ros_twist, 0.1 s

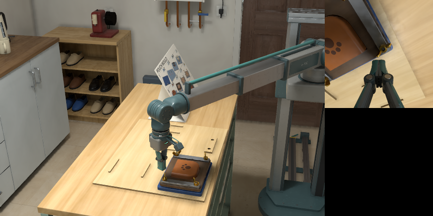R 831 -578 91, 0 1 -100, 87 -50 0, 0. Base. Camera 2163 -218 996, -87 -23 -43, -25 97 -2

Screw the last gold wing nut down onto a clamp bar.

twist: {linear: {x: 0.020, y: 0.018, z: 0.014}, angular: {x: -0.02, y: -0.04, z: 1.34}}
gripper: {position: 0.026}
cmd_vel: {linear: {x: 0.000, y: 0.000}, angular: {z: 0.00}}
